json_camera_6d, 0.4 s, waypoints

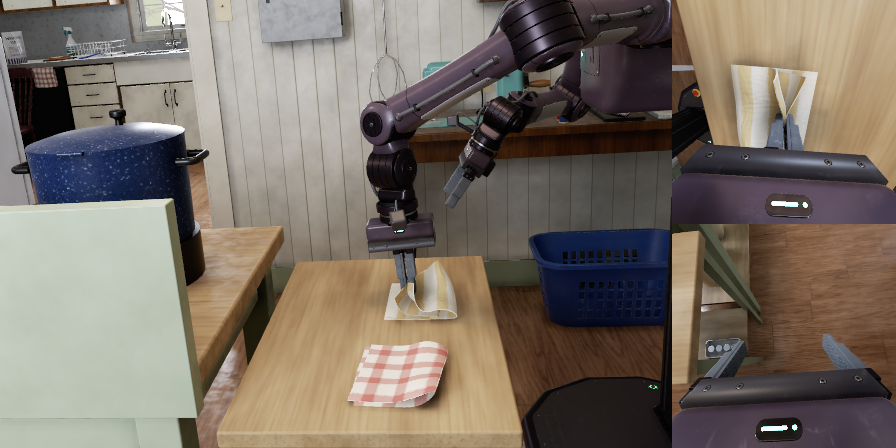R 259 -66 1622, -49 81 31, 11 -30 95, 110. L 125 105 1235, 16 95 28, -98 11 19, 3. Camera 1224, -8 -95 -29
{"right": {"position": [0.259, -0.066, 1.622], "rotation": [-0.862, -0.503, -0.055, 0.112, -0.296, 0.949], "gripper": 0.110}, "left": {"position": [0.125, 0.105, 1.235], "rotation": [-0.149, 0.304, -0.941, -0.976, 0.107, 0.189], "gripper": 0.003}}

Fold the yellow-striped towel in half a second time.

{"right": {"position": [0.259, -0.066, 1.622], "rotation": [-0.862, -0.503, -0.055, 0.112, -0.296, 0.949], "gripper": 0.110}, "left": {"position": [0.119, 0.111, 1.238], "rotation": [-0.149, 0.307, -0.940, -0.986, 0.031, 0.166], "gripper": 0.000}}
